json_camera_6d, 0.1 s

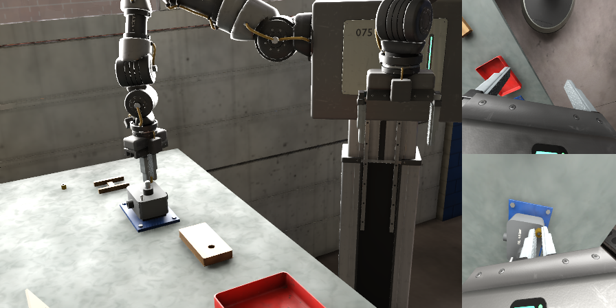R -216 60 1393, 5 93 35, 63 -30 71, 12. L 302 -32 957, 4 94 35, 97 4 -22, 110. Base. Camera 619, -4 -94 -35
{"right": {"position": [-0.216, 0.060, 1.393], "rotation": [-0.772, -0.191, 0.607, 0.634, -0.300, 0.712], "gripper": 0.012}, "left": {"position": [0.302, -0.032, 0.957], "rotation": [0.224, -0.351, 0.909, 0.974, 0.039, -0.225], "gripper": 0.110}, "base": [0.000, 0.000, 0.000]}

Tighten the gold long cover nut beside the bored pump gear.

{"right": {"position": [-0.216, 0.061, 1.393], "rotation": [-0.376, -0.309, 0.874, 0.925, -0.173, 0.337], "gripper": 0.000}, "left": {"position": [0.302, -0.032, 0.957], "rotation": [0.224, -0.351, 0.909, 0.974, 0.039, -0.225], "gripper": 0.110}, "base": [0.000, 0.000, 0.000]}
